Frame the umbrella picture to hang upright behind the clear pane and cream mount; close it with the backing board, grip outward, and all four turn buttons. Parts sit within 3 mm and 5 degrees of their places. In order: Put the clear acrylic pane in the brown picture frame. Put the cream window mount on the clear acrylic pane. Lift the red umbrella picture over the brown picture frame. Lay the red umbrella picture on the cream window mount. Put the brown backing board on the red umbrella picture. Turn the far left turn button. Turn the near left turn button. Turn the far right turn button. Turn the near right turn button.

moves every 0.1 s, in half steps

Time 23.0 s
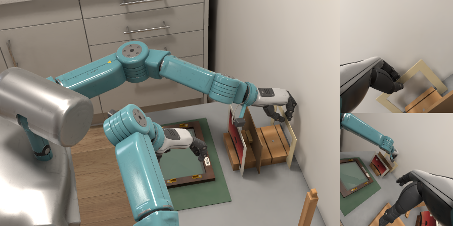C547 R493728422500600500591500542096t515488623i521606624m504606625e487701343 L569762487541591507410541484002t515462625i521446627m504445626e464734517

Lt500495500m500505500
L500500500t500496498i500505498m500501499
Lt501490496i499507497m500501498
Lt502485494i499509496m500501498
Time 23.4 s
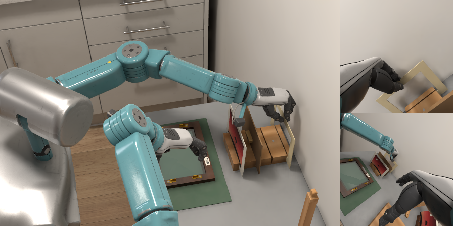C547 R493728422500600500591500542096t515488623i521606624m504606625e487701343 L569762487541591507410541484000t515463625i521449626m504447624e464733517

L500498500t502483494m500502499
L502478501t502484495
L500454500
L482434497500502500500
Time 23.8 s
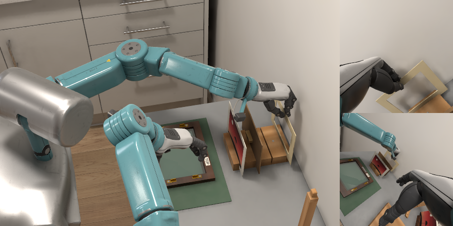C547 R493728422500600500591500542096t515488623i521606624m504606625e487701343 L568756487540591507410541484000t515463625i521449626m504448624e464731517

L465424493499502502500e484456514
L450418493499500504500t502483494m501503499e479448517
L440416490500500506500
L437414489500500508500
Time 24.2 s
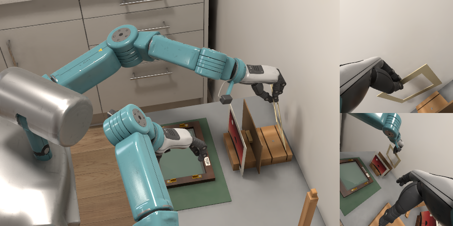C547 R493728422500600500591500542096t515488623i521606624m504606625e487701343 L557738485538592507409538484000t514462625i521452625m505447625e460722520

L437416489497500510500
L426432491496500515500
Re499500502 L413454493496500524500t503484494m500505498e472458513
L404478495496500530500e471466517
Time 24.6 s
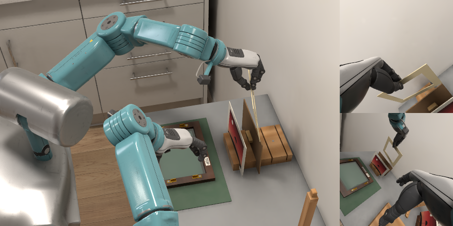C547 R493728422500600500591500542096t515488623i521606624m504606625e487701343 L540726483526597504405526483000t514462625i521452625m505448625e454713523

L402498497495500536500e475476516
L407518498494500538500
L418538499494500540500
L432556500494500540500
